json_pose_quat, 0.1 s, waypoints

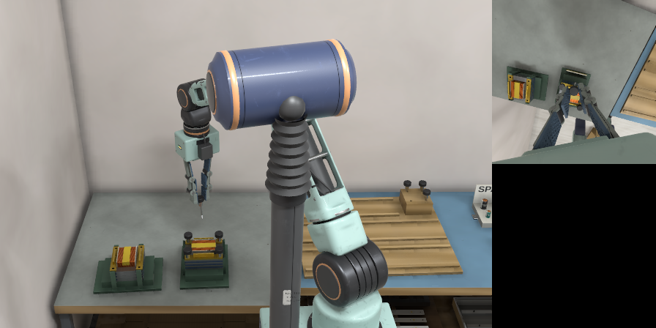R 514 289 189, 1 1 -100, 48 -88 0, 21. Base. Camera -963 244 1170, 85 -4 -52, -6 -100 -1
{"arm": {"position": [0.514, 0.289, 0.189], "rotation": [0.002, -0.968, -0.249, -0.004], "gripper": 0.021}, "base": [0.000, 0.000, 0.000]}

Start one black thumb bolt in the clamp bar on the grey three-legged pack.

{"arm": {"position": [0.480, 0.434, 0.189], "rotation": [0.004, -0.931, -0.366, -0.005], "gripper": 0.012}, "base": [0.000, 0.001, 0.000]}
